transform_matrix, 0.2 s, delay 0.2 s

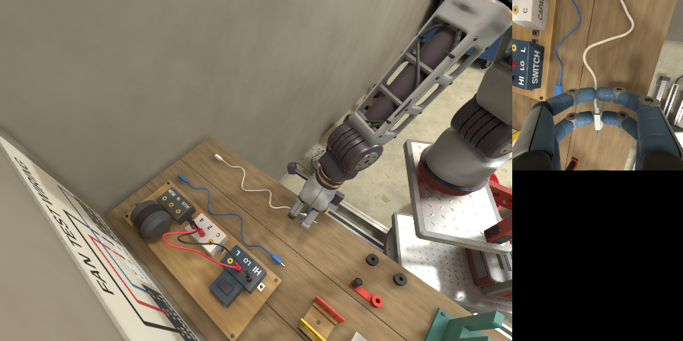R 701 252 62, 31 18 -93, -24 -94 -26, 0, tips 18 -8 131, 18 5 131, -18 12 129, -18 -13 129. Base. Camera 711 554 655, 18 -57 -80, -97 -24 -5
matrix: 0.920 -0.241 0.310 0.701 -0.305 -0.936 0.177 0.252 0.248 -0.257 -0.934 0.062; gripper: 0.000; thumb: 0.018 -0.008 0.131; index: 0.018 0.005 0.131; middle: -0.018 0.012 0.129; ring: -0.018 -0.013 0.129
base: 0.000 0.000 0.000

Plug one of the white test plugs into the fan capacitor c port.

matrix: 0.863 -0.015 0.506 0.741 -0.199 -0.929 0.311 0.274 0.465 -0.369 -0.805 0.081; thumb: 0.018 -0.001 0.126; index: 0.018 -0.007 0.123; middle: -0.018 0.002 0.124; ring: -0.018 -0.004 0.124
